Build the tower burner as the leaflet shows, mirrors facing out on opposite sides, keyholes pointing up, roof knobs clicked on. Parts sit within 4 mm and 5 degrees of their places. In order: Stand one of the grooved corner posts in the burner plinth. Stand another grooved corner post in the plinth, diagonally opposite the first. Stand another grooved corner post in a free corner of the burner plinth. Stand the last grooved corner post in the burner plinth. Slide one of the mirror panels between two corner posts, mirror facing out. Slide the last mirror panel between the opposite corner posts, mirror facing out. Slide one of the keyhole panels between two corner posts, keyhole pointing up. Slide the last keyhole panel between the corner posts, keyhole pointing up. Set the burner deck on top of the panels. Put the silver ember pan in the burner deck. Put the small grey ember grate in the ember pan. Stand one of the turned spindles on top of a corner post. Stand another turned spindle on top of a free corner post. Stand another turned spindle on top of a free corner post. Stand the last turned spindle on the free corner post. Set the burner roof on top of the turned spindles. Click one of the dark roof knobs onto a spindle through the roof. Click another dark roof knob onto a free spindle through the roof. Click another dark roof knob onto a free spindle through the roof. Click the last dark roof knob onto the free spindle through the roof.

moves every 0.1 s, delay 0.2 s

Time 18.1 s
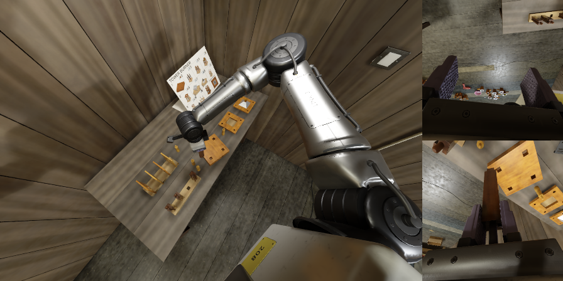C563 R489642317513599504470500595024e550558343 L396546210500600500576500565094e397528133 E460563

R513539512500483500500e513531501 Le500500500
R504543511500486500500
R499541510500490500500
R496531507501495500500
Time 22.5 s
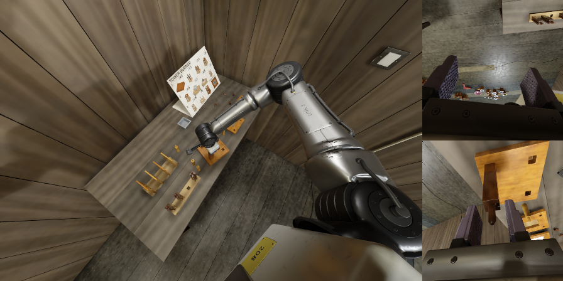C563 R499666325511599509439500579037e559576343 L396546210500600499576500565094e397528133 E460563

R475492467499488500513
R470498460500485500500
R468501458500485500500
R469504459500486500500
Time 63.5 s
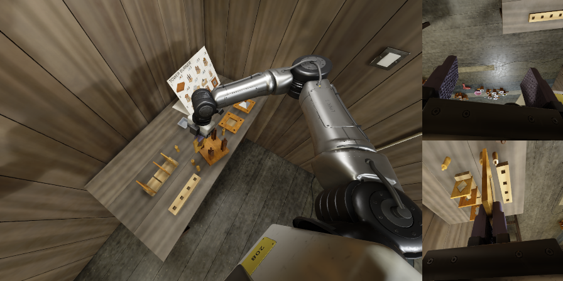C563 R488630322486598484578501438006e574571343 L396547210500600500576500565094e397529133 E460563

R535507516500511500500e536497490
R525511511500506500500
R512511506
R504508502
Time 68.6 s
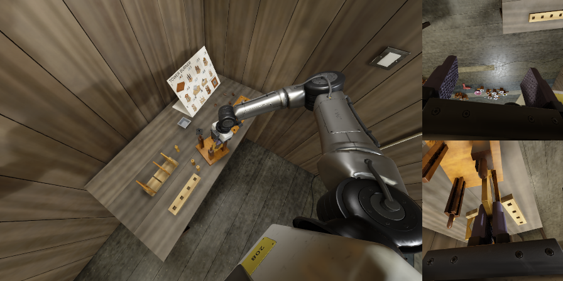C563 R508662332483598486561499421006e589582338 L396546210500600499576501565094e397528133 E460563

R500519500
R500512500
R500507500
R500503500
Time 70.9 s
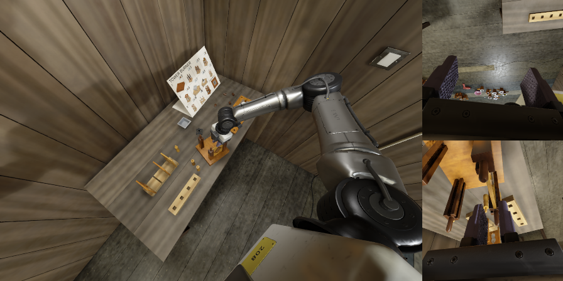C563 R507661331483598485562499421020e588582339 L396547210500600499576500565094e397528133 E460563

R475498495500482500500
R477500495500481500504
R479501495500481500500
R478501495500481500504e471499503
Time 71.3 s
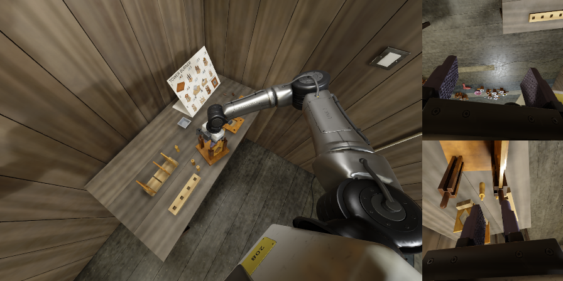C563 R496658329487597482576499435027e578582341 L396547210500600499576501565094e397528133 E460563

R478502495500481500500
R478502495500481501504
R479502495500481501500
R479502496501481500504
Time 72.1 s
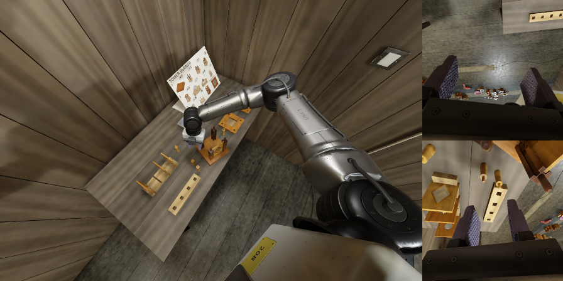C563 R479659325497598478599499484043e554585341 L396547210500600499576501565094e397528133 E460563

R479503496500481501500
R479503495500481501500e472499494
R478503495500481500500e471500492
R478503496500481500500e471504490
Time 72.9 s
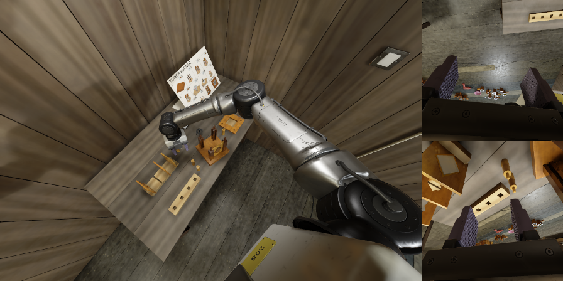C563 R459663321510597480590500543051e531587335 L396547210500600499576501565094e397529133 E460563

R479506496501481501500
R479507496501481501500
R477509496500482500500
R475511496500485500500
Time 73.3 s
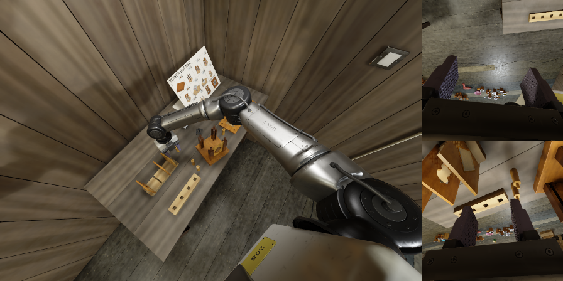C563 R450664320515598484574500567051e519589329 L396546210500600499576501565094e398528133 E460563

R480513496500490500500
R488513497500495500500
R496508499
hold
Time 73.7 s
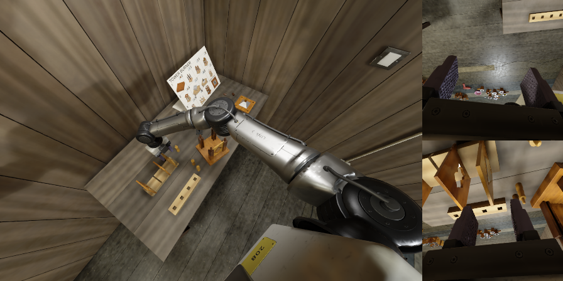C563 R441668318518598487558500581051e508593320 L396546210500600499576501565094e398528133 E460563

R500500501
hold
R500501500500500500486
R500505500500499500500
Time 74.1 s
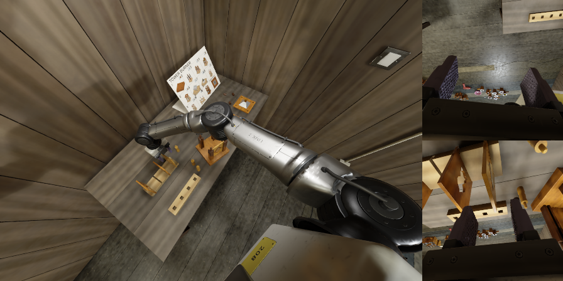C563 R439671317518598487556500583051e506594318 L396546210500600499576501565094e397528133 E460563

R500511499501499500474
R500519499501499500500
R500524500500498500500
R500521500e494511488
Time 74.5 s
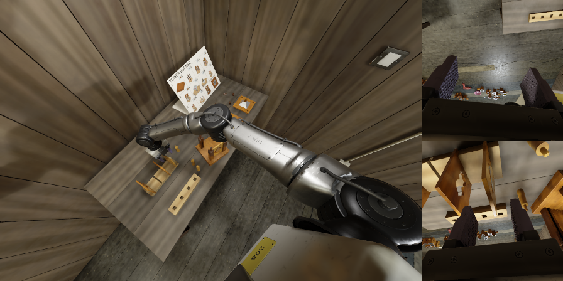C563 R439674317518598488555500583049e506596317 L396546210500600499576500565094e397528133 E460563

R500514500e495505492
R499506501
hold
hold
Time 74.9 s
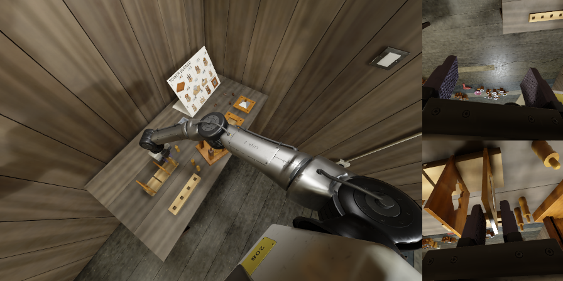C563 R439682318519598488554500584025e503600313 L396547210500600499576501565094e397528133 E460563

R500500500500500500476
hold
hold
hold
hold
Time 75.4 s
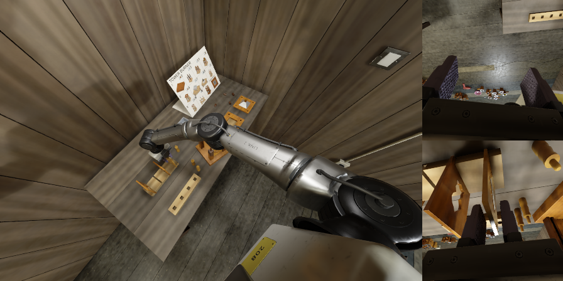C563 R439682317519598488554500584021e503601312 L396547210500600499576500565094e397528133 E460563

hold
hold
hold
R500493499
R500486499
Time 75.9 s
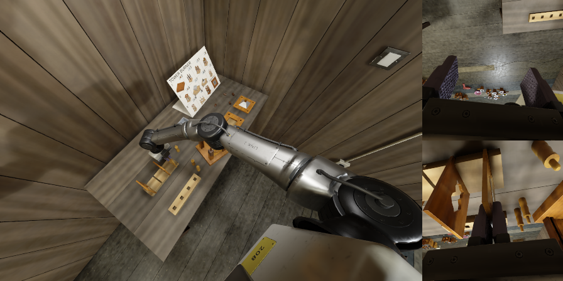C563 R439682317519598488554500584006e503601312 L396547210500600499576500565094e397528133 E460563

R500476501
R501468501500498501500
R504460503500493501500
R508456506499488500500e512470521
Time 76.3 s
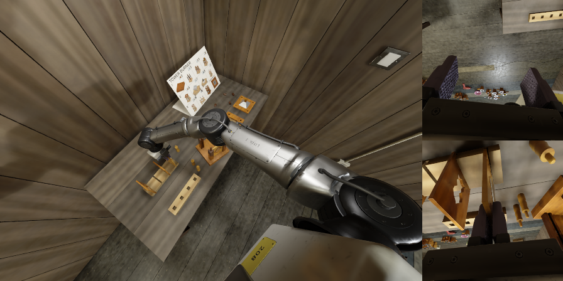C563 R439677317519598489554499584006e504597315 L396547210500600499576500565094e397528133 E460563

R512457508499484499500
R516461510500483499500
R520466512500482500500
R522469514500482500500
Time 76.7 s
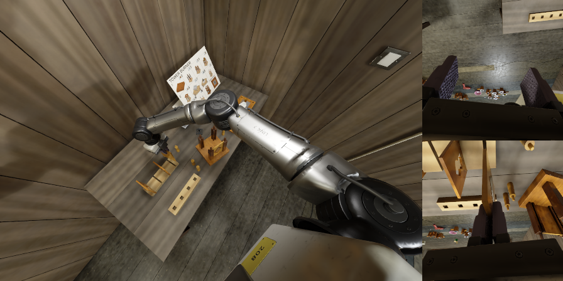C563 R442659320519598491540500592006e510585324 L396546210500600499576500565094e397528133 E460563

R524471515500482499500
R526473516500482499500
R529477518500483500500e527480515
R530479519500483500500e529481514
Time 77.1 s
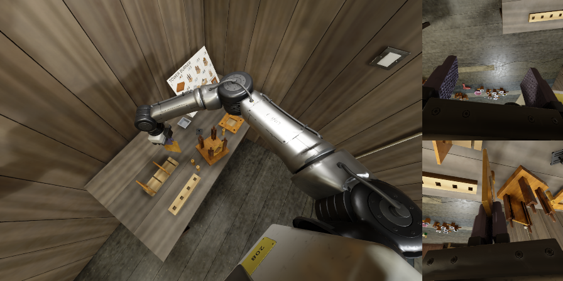C563 R452645325521598497514500599006e520576332 L396546210500600500576500565094e397528133 E460563

R530481519500482500500e532484513
R532484519500482499500e534486512
R532483520500483499500e534485511
R532483520499483500500
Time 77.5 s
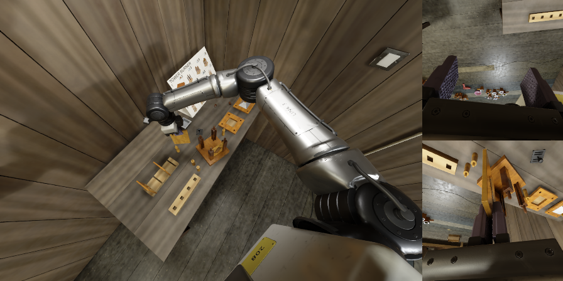C563 R466640333521598503488500599006e535573339 L397551210500600499576500564094e399533133 E460563

R532485520500482500500
R533490520500482499500
R533493520500483499500
R532498520500485500500
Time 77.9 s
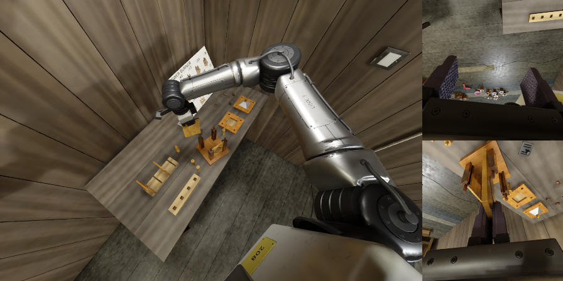C563 R478629342520598508462500592006e548563342 L396547210500600500576500565094e398529133 E460563

R527508516500489500500e527500501
R520516512500493500500e519502500
R511518507500496500500
R504515503
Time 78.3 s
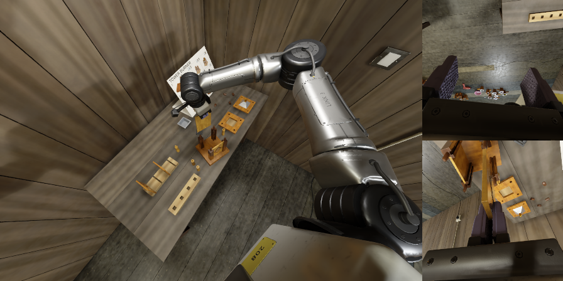C563 R492628350518598512442500582006e562562344 L396546210500600500576500565094e397528133 E460563

R500507501
R500503500
hold
hold
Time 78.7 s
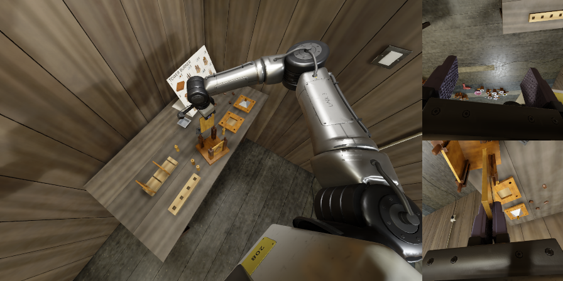C563 R494633352517598513439500580006e564563344 L396545210500600499576501565094e398528133 E460563

hold
R499502500501500501500
R499504500
R499505500501500500500
R499505500501500500500
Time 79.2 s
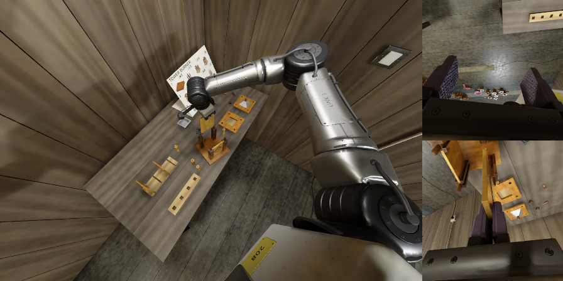C563 R495633352517598514440499580006e565563344 L396545210500600499576501565094e398528133 E460563

R500505500
R500505500
R500505500
R500505500
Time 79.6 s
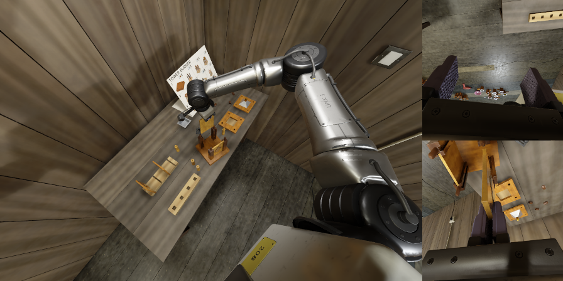C563 R494636352517598515439498580006e564564344 L396545210500600499576501565094e398528133 E460563

R500506500
R500506500
R500505500
R500505500
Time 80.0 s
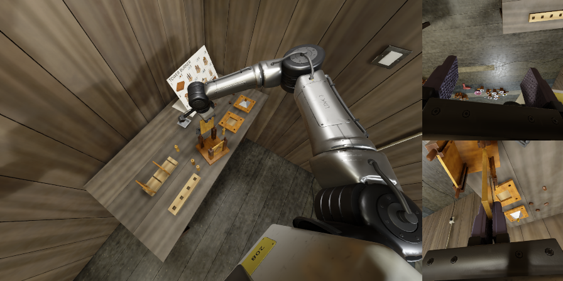C563 R494638352517598515440498580006e564565344 L396545210500600499576500565094e398528133 E460563

R500505500
R500505500
R500505500
R500505500
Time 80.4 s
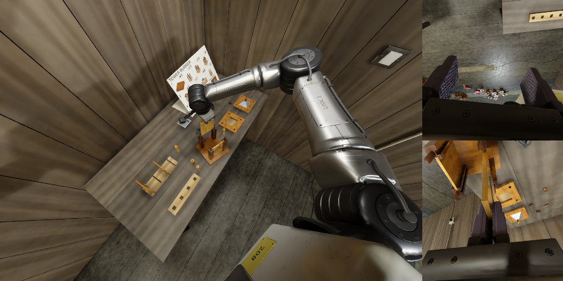C563 R494640352517598515439498580006e563567344 L396545210500600499576501565094e398528133 E460563

R500505500
R500505500
R500505500
R500505500
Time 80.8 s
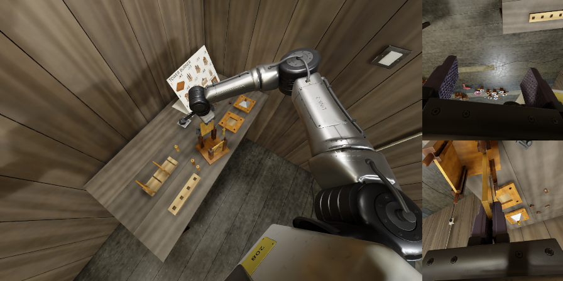C563 R494642352517598515439498580006e563568344 L396545210500600499576501565094e398528133 E460563

R500505500
R500505500
R500503500
R500501500
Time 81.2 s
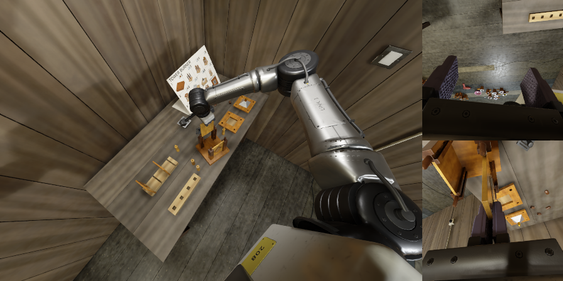C563 R494645352516598515439498580006e563569344 L396545210500600499576501565094e398528133 E460563

hold
hold
R500505500
R500512500
R500521500
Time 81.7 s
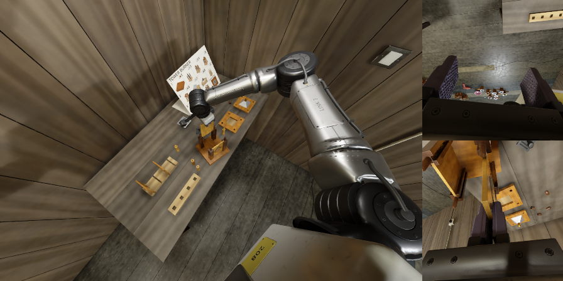C563 R494646352517598515439498580006e562570344 L396545210500600499576501565094e398528133 E460563

R500527500e493511499
R500530500
R499531500
R500532500
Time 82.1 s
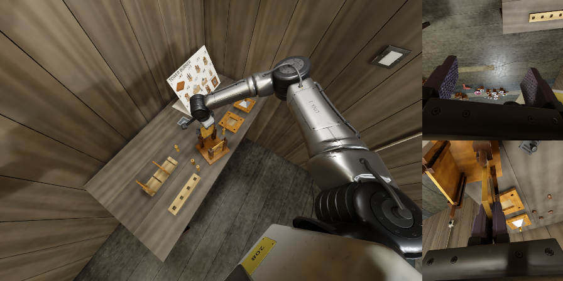C563 R494654352517598514440499580006e560574343 L396545210500600499576501565094e398528133 E460563

R500530500
R500525500
R500519500
R500513500
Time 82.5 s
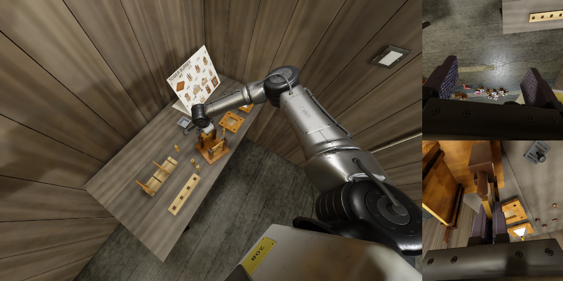C563 R494667352517598514439499580006e557581342 L396545210500600499576501565094e398528133 E460563

R500507500
R500503500
hold
hold
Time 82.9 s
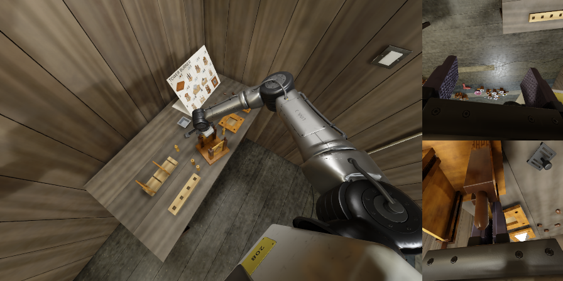C563 R494674352517598515439498580006e556585341 L396545210500600499576501565094e398528133 E460563

R500500500500500500514
hold
hold
hold
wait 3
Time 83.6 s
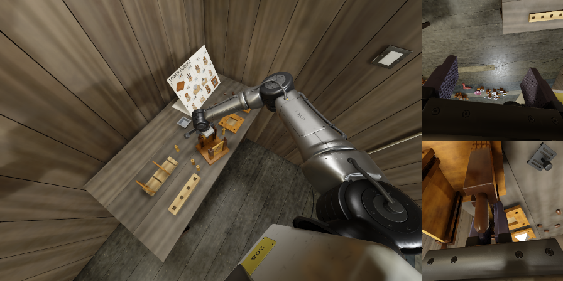C563 R494674352517598515439498580009e555585341 L396545210500600499576501565094e398528133 E460563

hold
R500493500
R500484500e502487503
R500473501
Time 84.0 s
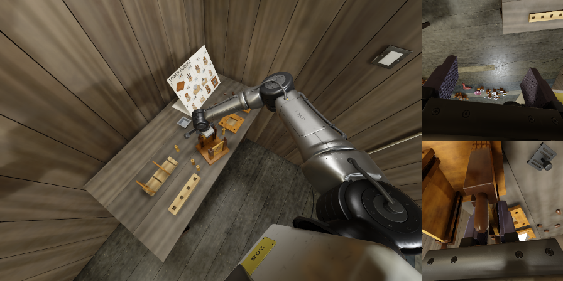C563 R494674352517598515439498580020e555585341 L396545210500600499576501565094e398528133 E460563

R499465500
R494468496500501500500
R488478491500503500504
R478488483500508500500
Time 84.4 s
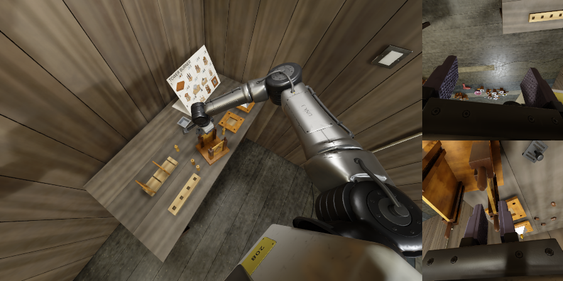C563 R494663352516598515439498579020e558578343 L396545210500600499576500565094e398527133 E460563

R471493478499513500510
R468498477499517499500
R469501478500518499506e466506493
R470503477500518500500e467506492
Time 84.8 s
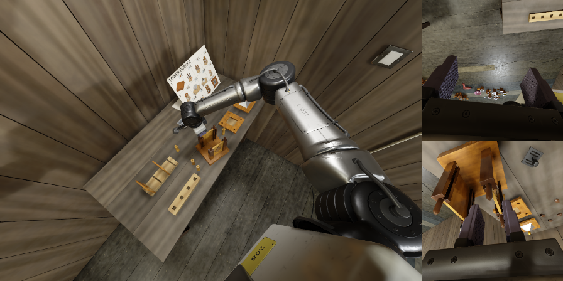C563 R484656344518598512452499587030e551576342 L396545210500600499576501565094e398527133 E460563

R471503477500519500506e469508491
R471504478499519500500e470510490
R470504478499519501506e471509489
R470504478500518500500
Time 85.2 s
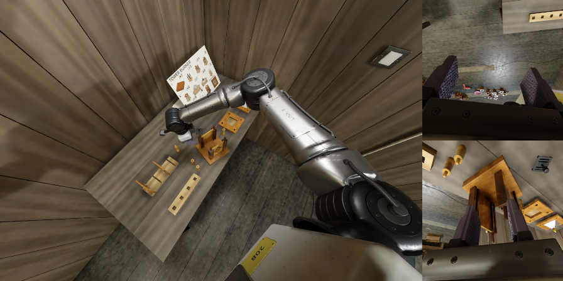C563 R471658334522597506478499598042e537580339 L396545210500600499576501565094e398528133 E460563

R470504478500518500500
R470504478500519500500
R471505478500519501500
R470505478500518501500
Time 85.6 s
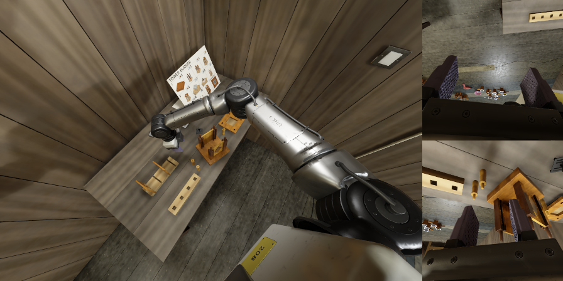C563 R458660325522597499506499600048e525584333 L396545210500600499576501565094e398528133 E460563

R470506478499518500503e472508481
R470506478499519500500
R470508478500518500500
R470511478500516500500
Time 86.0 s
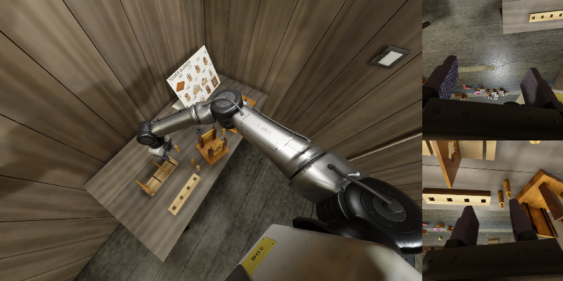C563 R445662315521597492533500594048e513588326 L396545210500600499576501565094e398528133 E460563

R471514478500514501500
R479514485500509501500
R489513492
R496508498
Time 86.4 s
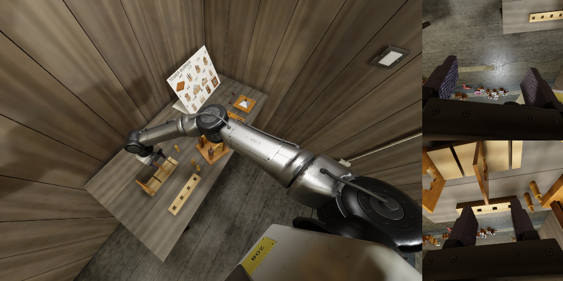C563 R433667306518598488554500584051e502594315 L396545210500600499576501565094e398528133 E460563

hold
hold
hold
R500505500500500500486
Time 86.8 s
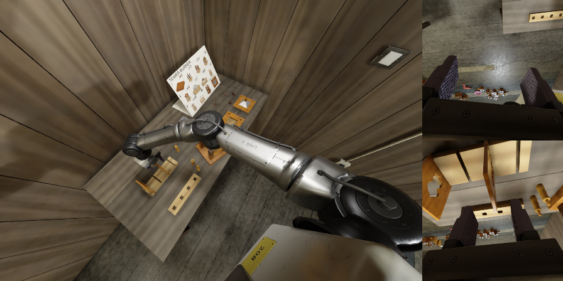C563 R431670305518598488555500583051e499596311 L396545210500600499576501565094e398528133 E460563

R500511500500500500474
R500519499500499500500
R500524500
R500521500
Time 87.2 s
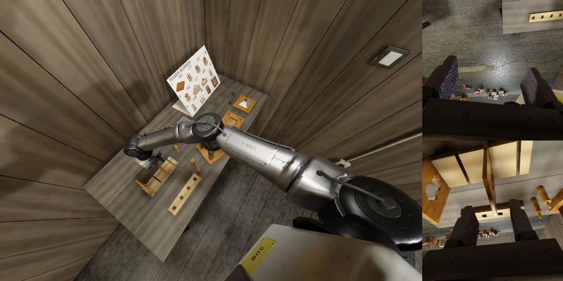C563 R431672305518598488555500583048e499597310 L396545210500600499576501565094e398528133 E460563

R500514500
R500506500
R500502500
hold
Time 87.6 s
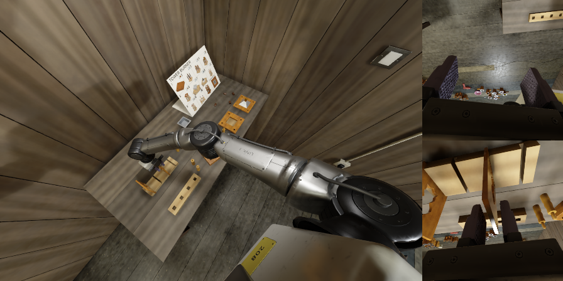C563 R431681305518598488554500584025e497602305 L396545210500600499576501565094e398528133 E460563

R500500500501500500476
hold
R500500500500500500500
hold
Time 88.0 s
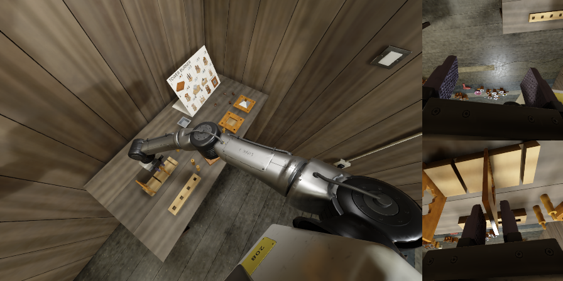C563 R431681305518598489554500584024e497603304 L396545210500600499576501565094e398528133 E460563

hold
R500500500
hold
hold
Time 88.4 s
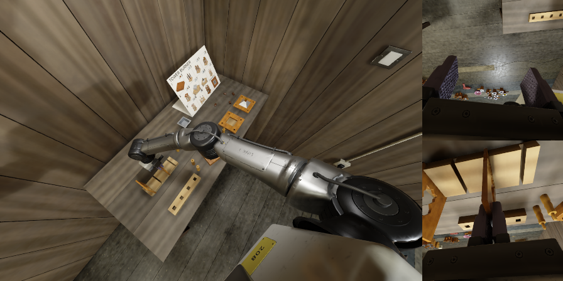C563 R431681305518598488554500584005e497603305 L396545210500600499576501565094e398528133 E460563

R500493500e500493506
R500485500
R500474502
R502466501
R507457504500502500500
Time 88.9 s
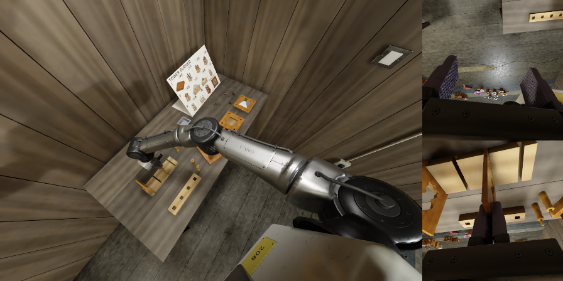C563 R431677305518598489554500584005e497600307 L396545210500600499576500565094e398528133 E460563

R513453507500503500500e519471530
R521454512499504500500e524471532
R528458515499505499500e532474532
R534464518500505499500e538478531
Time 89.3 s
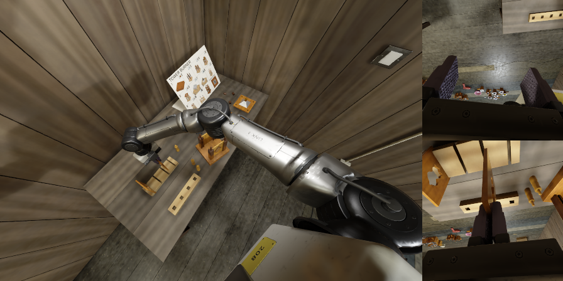C563 R435658307517598488557500582005e503590318 L396545210500600500576500565094e398528133 E460563

R538469520500505500500e540480529
R541474522499505500500e542484526
R543478523499506499500e545485523
R544481523500506499500
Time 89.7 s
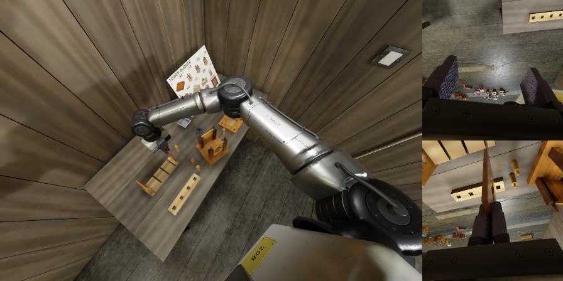C563 R450643315516598487563500578005e518580331 L396545210500600500576500565094e398528133 E460563

R544482524500505500500
R544483524500505500500
R544483524500505499500
R544483524500505499500e548486508
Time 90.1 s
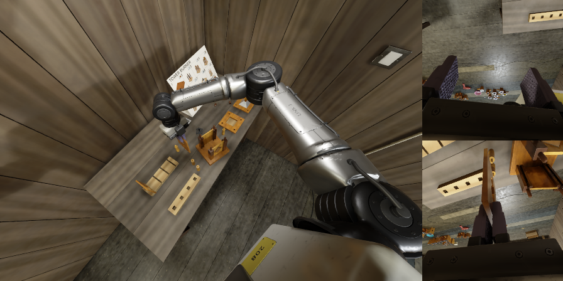C563 R469635325515598485569500572005e539574340 L396545210500600500576500565094e398528133 E460563

R545483524499505500500e547487505
R545484524499505500500e547490502
R544487524500505500500e546493499
R544494523500505499500e543496497
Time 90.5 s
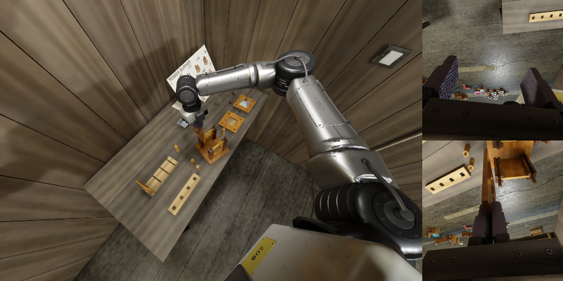C563 R490630334514598484574501567005e561572342 L398548208500600500576500565094e400531132 E460563

R542500522500505499500e541499495
R534509518e531502495
R524517513500502500500
R513519507
